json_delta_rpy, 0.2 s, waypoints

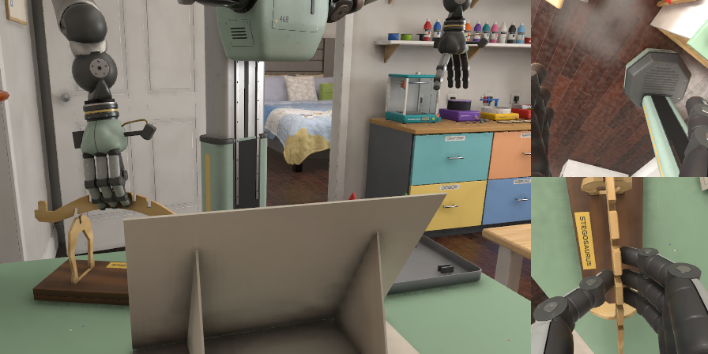R 230 -624 182, 18 0 -98, 64 -76 12, 1, tips 0 -12 144, 23 7 146, 0 7 146, -23 5 146. L 424 349 371, 0 0 -100, 0 -100 0, 126, tips 0 76 145, 23 -74 147, 0 -74 147, -23 -74 147. Base. Camera 1003 -1040 439, -67 70 -25, 72 69 1

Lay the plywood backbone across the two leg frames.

{"right": {"position": {"x": 0.3, "y": -0.3, "z": -9.0}, "rotation": {"roll": -0.3, "pitch": 0.2, "yaw": -0.2}, "grip": 0.00, "thumb": {"thumb_x": 0.0, "thumb_y": 13.0, "thumb_z": -5.9}, "index": {"index_x": 0.0, "index_y": -7.7, "index_z": -3.0}, "middle": {"middle_x": 0.0, "middle_y": -6.0, "middle_z": -2.7}, "ring": {"ring_x": 0.0, "ring_y": -8.2, "ring_z": -3.5}}, "left": {"position": {"x": 0.2, "y": -0.3, "z": 0.0}}, "base": {"forward": 0.1, "left": 0.0, "turn_left": 0.0}}
